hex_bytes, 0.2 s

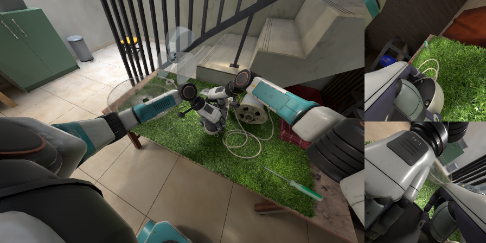R 159 444 465, 8 98 15, -88 0 47, 0, tips 18 40 104, 19 55 103, 7 31 74, -8 28 67, -16 31 58. L 144 476 356, 23 97 7, -86 17 49, 81, tips 15 -1 122, 21 -95 121, 3 -98 124, -13 -104 119, -28 -93 102. Camera 543, 0 77 64, 100 0 0

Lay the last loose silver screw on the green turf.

8057F87E1800800800FFF8097DD8117FC8178128008008008018097F48008008008008008008008008004BA800800800800800800800800800800800800800800800
